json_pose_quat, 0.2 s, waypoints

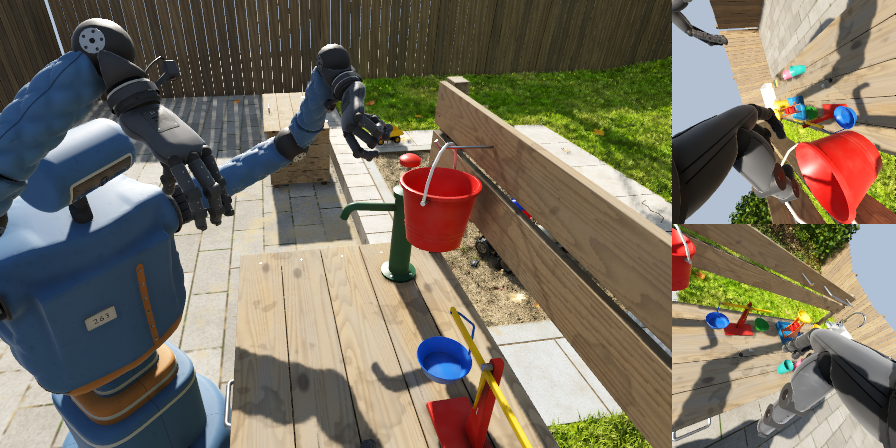R 536 12 1267, 0 0 -100, 100 0 0, 96, tips 17 -13 122, 29 106 123, 6 107 125, -18 107 121. L 622 413 1236, 80 26 -54, -22 96 14, 24, tips 17 -18 107, 26 -74 109, 6 -44 75, -13 -40 66. Camera 1017 -300 1568, -49 68 -54, 81 59 0
{"right": {"position": [0.536, 0.012, 1.267], "rotation": [0.001, 0.707, 0.707, 0.000], "gripper": 0.096, "thumb": [0.017, -0.013, 0.122], "index": [0.029, 0.106, 0.123], "middle": [0.006, 0.107, 0.125], "ring": [-0.018, 0.107, 0.121]}, "left": {"position": [0.622, 0.413, 1.236], "rotation": [0.464, -0.065, 0.876, 0.116], "gripper": 0.024, "thumb": [0.017, -0.018, 0.107], "index": [0.026, -0.074, 0.109], "middle": [0.006, -0.044, 0.075], "ring": [-0.013, -0.040, 0.066]}}

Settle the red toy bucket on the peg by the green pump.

{"right": {"position": [0.535, 0.012, 1.267]}, "left": {"position": [0.623, 0.412, 1.236], "gripper": 0.025, "middle": [0.006, -0.044, 0.074]}}
